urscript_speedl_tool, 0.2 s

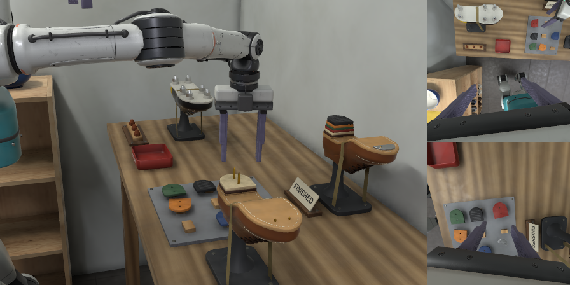R 72 434 1101, 0 100 1, 100 0 4, 71. L -331 101 1286, 0 100 0, 47 0 -88, 128. Camera 531, 1 34 94, 100 -2 0

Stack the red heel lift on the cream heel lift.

speedl(in_tool([0.098, 0.020, 0.126, -0.01, 0.00, -1.34]), a=5) # right
rq_move(115) # right
speedl(in_tool([0.000, 0.000, 0.000, 0.00, 0.00, 0.00]), a=5) # left
rq_move(0) # left
